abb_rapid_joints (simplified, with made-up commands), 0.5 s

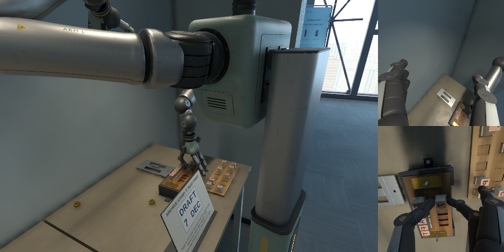R joints 74 20 -117 115 -64 -27 -9, 321 -68 861, -1 2 -100, -98 -18 0, 24, tips 0 -22 145, 23 80 145, 0 20 146, -23 87 141. L joints 100 69 -49 136 -66 4 -141, 491 137 1457, 67 -60 -43, -67 -74 -1, 126, tips 0 76 145, 23 -74 147, 0 -74 147, -23 -74 147. Torso joints 872. Base. Camera -237 598 1423, 59 -71 -37, -77 -63 -3
T_ROB_R: MoveAbsJ [73.9,20.4,-116.8,114.5,-64.2,-26.6,-9.4], v10, fine, tool0;
T_ROB_R: g_MoveTo 23.5;
T_ROB_R: Set_thumb [0.0,-21.7,144.6];
T_ROB_R: Set_index [23.0,79.6,144.5];
T_ROB_R: Set_middle [0.0,19.6,146.4];
T_ROB_R: Set_ring [-23.0,87.0,141.1];
T_ROB_L: MoveAbsJ [100.3,68.5,-49.5,136.5,-65.6,4.0,-141.3], v10, fine, tool0;
T_ROB_L: g_MoveTo 126.1;
T_ROB_L: Set_thumb [0.0,75.8,144.9];
T_ROB_L: Set_index [23.0,-74.1,146.5];
T_ROB_L: Set_middle [0.0,-74.1,146.5];
T_ROB_L: Set_ring [-23.0,-74.1,146.5];
Set_torso [872.5];
Set_base [0.0,0.0,0.0];

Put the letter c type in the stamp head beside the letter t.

T_ROB_R: MoveAbsJ [75.9,19.9,-116.2,125.0,-69.9,-28.2,2.1], v150, fine, tool0;
T_ROB_R: g_MoveTo 38.2;
T_ROB_R: Set_thumb [0.0,-28.7,144.5];
T_ROB_R: Set_index [23.0,100.7,130.6];
T_ROB_R: Set_middle [0.0,27.2,146.4];
T_ROB_R: Set_ring [-23.0,101.7,130.2];
